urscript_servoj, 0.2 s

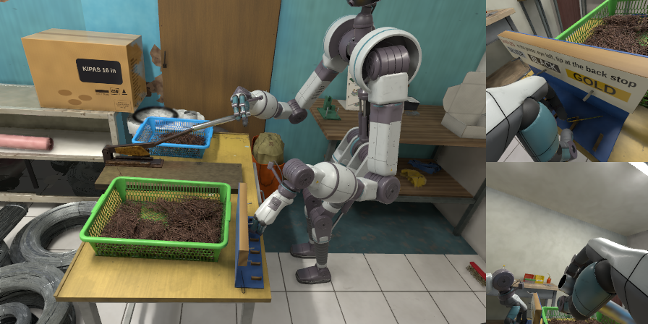R joints 30 20 -28 111 -78 48 139, 530 124 292, -10 87 -48, 36 48 80, 25, tips 21 35 153, 30 80 154, 6 81 154. L joints 2 13 27 119 12 -83 42, 471 495 36, 12 -28 -95, -58 -80 16, 9, tips 24 -37 133, 26 -79 135, 9 -54 92. Torso joints 535. Base. Camera 634 1310 816, -8 -85 -53, -100 5 8
servoj([0.5253, 0.3458, -0.4914, 1.9444, -1.3595, 0.8376, 2.4310]) # right
rq_move(202) # right
set_thumb([0.021, 0.035, 0.153]) # right
set_index([0.030, 0.080, 0.154]) # right
set_middle([0.006, 0.081, 0.154]) # right
servoj([0.0388, 0.2330, 0.4789, 2.0832, 0.2155, -1.4516, 0.7294]) # left
rq_move(235) # left
set_thumb([0.024, -0.037, 0.133]) # left
set_index([0.026, -0.079, 0.135]) # left
set_middle([0.009, -0.054, 0.092]) # left
set_torso([0.535])
set_base([0.000, 0.000, 0.0000])

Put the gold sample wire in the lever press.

servoj([0.5320, 0.3499, -0.4952, 1.9452, -1.3646, 0.8399, 2.4415]) # right
rq_move(232) # right
set_thumb([0.022, 0.040, 0.153]) # right
servoj([0.0389, 0.2332, 0.4791, 2.0791, 0.2163, -1.4475, 0.7276]) # left
rq_move(234) # left
set_base([0.000, 0.000, -0.0001])
